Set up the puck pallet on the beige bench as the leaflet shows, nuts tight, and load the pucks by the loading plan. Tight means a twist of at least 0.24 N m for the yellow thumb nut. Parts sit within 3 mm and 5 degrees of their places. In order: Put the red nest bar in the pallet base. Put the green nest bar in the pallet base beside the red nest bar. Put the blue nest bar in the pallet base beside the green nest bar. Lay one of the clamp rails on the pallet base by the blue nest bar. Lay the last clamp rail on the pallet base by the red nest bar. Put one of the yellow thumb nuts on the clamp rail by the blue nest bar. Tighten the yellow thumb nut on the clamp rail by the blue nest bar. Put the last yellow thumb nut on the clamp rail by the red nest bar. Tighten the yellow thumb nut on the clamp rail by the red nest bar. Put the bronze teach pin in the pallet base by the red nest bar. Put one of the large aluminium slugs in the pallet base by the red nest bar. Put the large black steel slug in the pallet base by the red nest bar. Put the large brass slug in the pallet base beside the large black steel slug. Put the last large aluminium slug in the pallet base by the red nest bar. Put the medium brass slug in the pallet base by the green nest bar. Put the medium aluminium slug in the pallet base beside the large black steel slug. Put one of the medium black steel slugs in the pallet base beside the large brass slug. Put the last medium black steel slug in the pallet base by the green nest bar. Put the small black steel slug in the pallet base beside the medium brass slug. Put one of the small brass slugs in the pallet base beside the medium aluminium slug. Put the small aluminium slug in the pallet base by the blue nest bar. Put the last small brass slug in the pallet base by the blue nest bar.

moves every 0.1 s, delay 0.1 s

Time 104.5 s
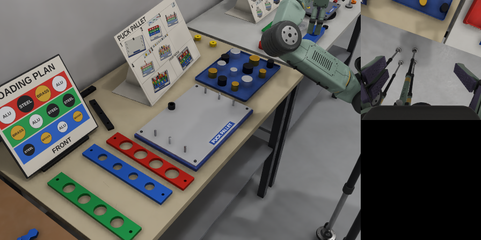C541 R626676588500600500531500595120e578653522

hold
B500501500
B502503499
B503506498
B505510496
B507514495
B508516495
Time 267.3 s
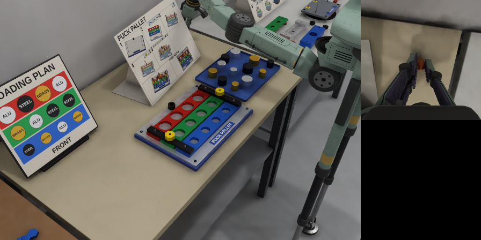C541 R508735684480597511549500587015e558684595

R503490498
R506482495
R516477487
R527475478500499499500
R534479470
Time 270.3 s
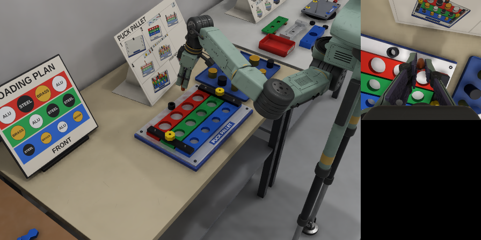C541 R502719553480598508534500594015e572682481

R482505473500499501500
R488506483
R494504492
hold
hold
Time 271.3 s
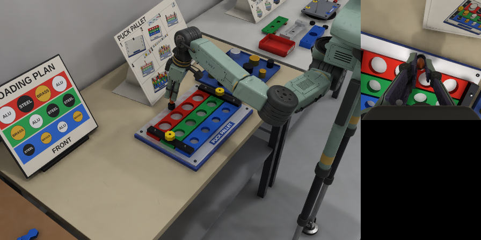C541 R495724542479597508533500594015e573685479

R500512500
R500512500
R501510500
R501506500
hold
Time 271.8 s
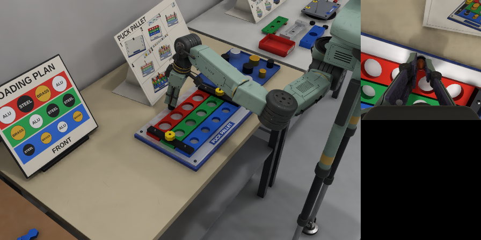C541 R495729542478597508533500594015e574687478

hold
R500502500500500499512
hold
hold
hold
hold
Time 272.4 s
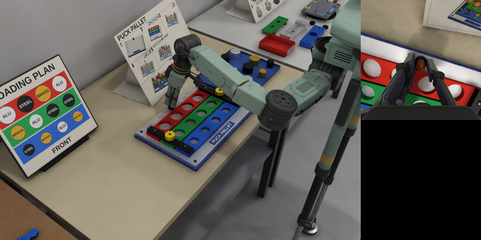C541 R495729542479597508533500594027e574688478

hold
R500495500
R500486500
R502475501500500500533
R505466503
R515469509499498498500
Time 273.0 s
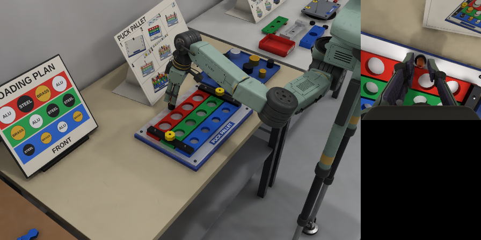C541 R496722543479597508533500594029e574683479

R531482518498497497500
R541494525498496496500
R546499527499496495500
R546500527499495495500
R545501527499495495500
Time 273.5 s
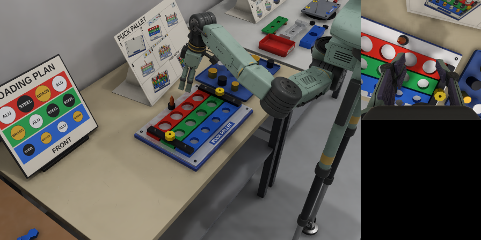C541 R514715554485599504527500596060e575676480

R545501527499496495500
R545501527499496495500
R545500527500496495500
R546500527500495495500
R546500527500495495500
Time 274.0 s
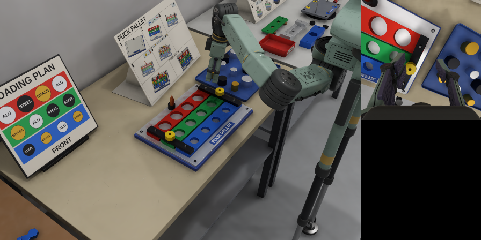C541 R539715568492600501519500598060e573670485

R545501528500496495500e492485516
R545503527500496495500e492484518
R546506527500496495500e488490520
R542512525500496496500e480505521
R533520521500497498500e480510518
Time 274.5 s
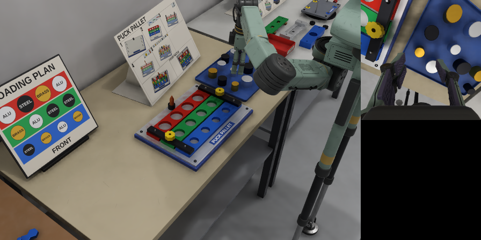C541 R563716583499600500511501599060e567665494

R523524515501498499500e486509514
R512522507
R504515502
R501507500
hold
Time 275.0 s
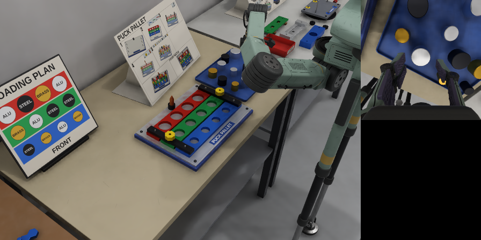C541 R571727588500600500508500600060e562668498

hold
R500507501
R500514501
R500518500
R500517500
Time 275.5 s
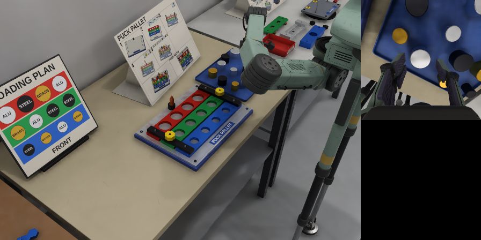C541 R571731588500600500508500600060e561670498

R501514500
R500511500500499500500
hold
hold
hold
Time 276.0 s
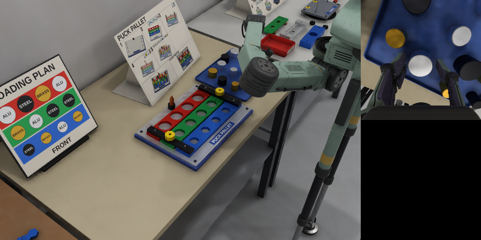C541 R571736588500600500507500600060e561672498

R500500500500500500475
hold
hold
hold
hold
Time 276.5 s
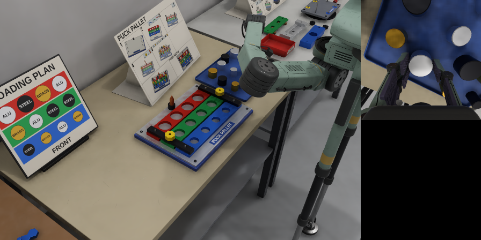C541 R571736588500600500507500600045e561672498

hold
hold
hold
R500495500
R500485499
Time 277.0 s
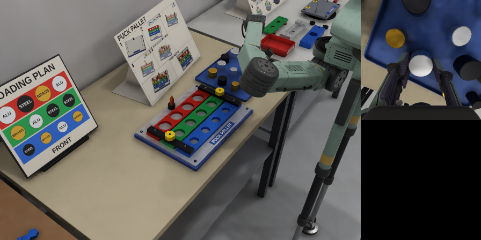C541 R571735588500600500507500600045e561672498

R495474495500499500500
R487465489500497500500
R478465480499495500500
R469472473499493500500
R462481467500491500500e521502475
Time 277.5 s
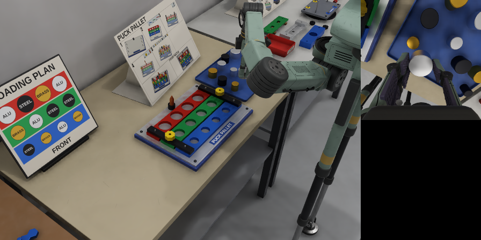C541 R562720580500600500501500600044e568669491

R459488464500490500500e521504476
R459494464499490500500
R459498464499490501500
R459500463499490501500
R458500462499489501500
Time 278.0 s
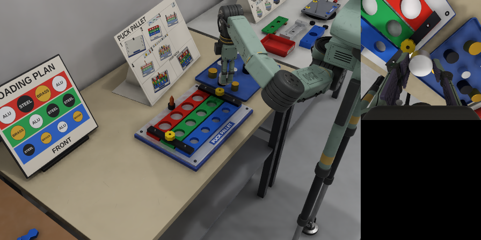C541 R538716558501600500480500598045e577673480

R459500464500489501500
R458500463500490501500
R458500463499490500500e503501497
R458500463499490500500e500497501
R458500464499490501500e498499502
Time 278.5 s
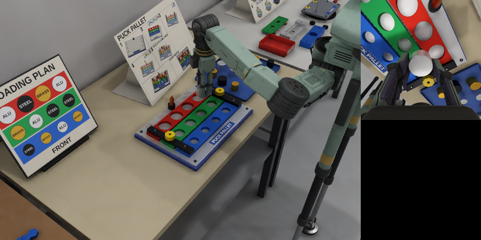C541 R518716541501600500464500593045e579675477

R457500464499490502500
R458501464499490501500
R458502464499490501500
R460508465499490501500
R465515470499491501500
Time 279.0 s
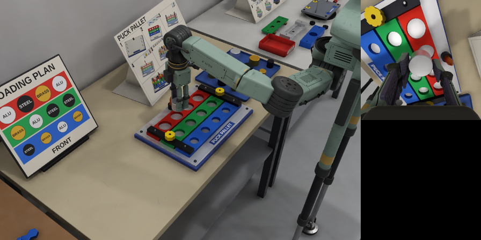C541 R496718521501600500447500585045e574677481

R475520479499494501500
R486521489499497501500
R494516497
R498507500500500501500
hold
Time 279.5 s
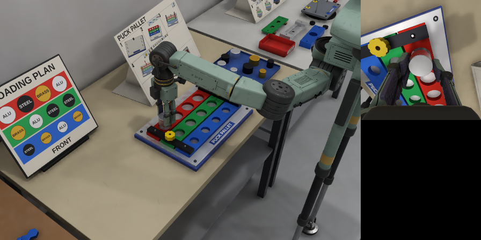C541 R489726515500600500442500581045e571681482

hold
hold
R500505500
R500511500
R500513500
